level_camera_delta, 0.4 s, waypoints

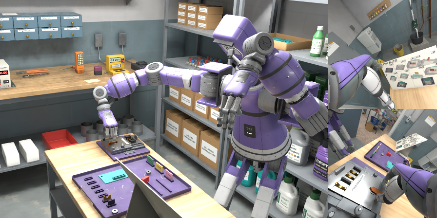R -224 763 1610, -1 100 2, 49 2 -87, 15, tips 15 27 124, 15 69 125, 6 43 73, -10 40 66. L 207 380 969, 0 100 0, 57 0 82, 96, tips 15 12 123, 21 -106 124, 4 -106 125, -13 -107 122. Base. Camera 834, 1 35 94, 100 -4 0

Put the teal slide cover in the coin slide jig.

R500474500500500500499t500500500i501498500m500500501r500500500 L499500500500500500500 B500500500
